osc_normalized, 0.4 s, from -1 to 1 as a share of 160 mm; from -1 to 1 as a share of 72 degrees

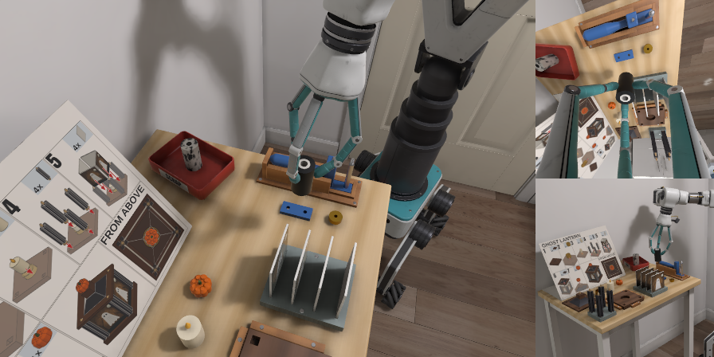R 602 -28 161, 22 -5 -97, 38 92 4, 31, tips 0 -20 199, 19 11 199, -20 12 199. Base. Camera 934 174 598, -49 -41 -77, -64 77 0

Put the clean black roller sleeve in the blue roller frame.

[-0.386, 0.108, -0.009, -0.053, 0.044, -0.162, 0.82, 0.000, 0.000, 0.000, 0.000, 0.000, 0.000, 0.000, 0.000, 0.000, 0.000, 0.000, 0.000]
